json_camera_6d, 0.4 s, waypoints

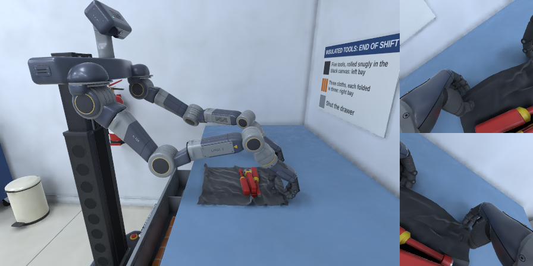R 285 204 747, 3 91 41, 99 1 -11, 24, tips 15 27 124, 21 66 125, 4 66 125, -13 67 122, -28 68 109. L 314 148 930, 1 98 18, -99 -1 11, 28, tips 15 -25 125, 21 -68 126, 4 -69 125, -12 -69 122, -28 -71 109. Base. Camera 1282, -4 -95 -30
{"right": {"position": [0.285, 0.204, 0.747], "rotation": [0.103, -0.412, 0.905, 0.994, 0.011, -0.108], "gripper": 0.024, "thumb": [0.015, 0.027, 0.124], "index": [0.021, 0.066, 0.125], "middle": [0.004, 0.066, 0.125], "ring": [-0.013, 0.067, 0.122], "little": [-0.028, 0.068, 0.109]}, "left": {"position": [0.314, 0.148, 0.930], "rotation": [-0.111, 0.183, -0.977, -0.994, -0.011, 0.111], "gripper": 0.028, "thumb": [0.015, -0.025, 0.125], "index": [0.021, -0.068, 0.126], "middle": [0.004, -0.069, 0.125], "ring": [-0.012, -0.069, 0.122], "little": [-0.028, -0.071, 0.109]}, "base": [0.000, 0.000, 0.000]}

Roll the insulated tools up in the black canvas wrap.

{"right": {"position": [0.286, 0.220, 0.752], "rotation": [0.103, -0.412, 0.905, 0.994, 0.012, -0.108], "gripper": 0.024, "thumb": [0.015, 0.028, 0.125], "index": [0.021, 0.066, 0.125], "middle": [0.004, 0.066, 0.125], "ring": [-0.013, 0.067, 0.121], "little": [-0.028, 0.068, 0.109]}, "left": {"position": [0.314, 0.163, 0.934], "rotation": [-0.111, 0.182, -0.977, -0.994, -0.011, 0.111], "gripper": 0.028, "thumb": [0.015, -0.025, 0.125], "index": [0.021, -0.068, 0.125], "middle": [0.004, -0.068, 0.125], "ring": [-0.012, -0.068, 0.122], "little": [-0.028, -0.070, 0.109]}, "base": [0.000, 0.000, 0.000]}
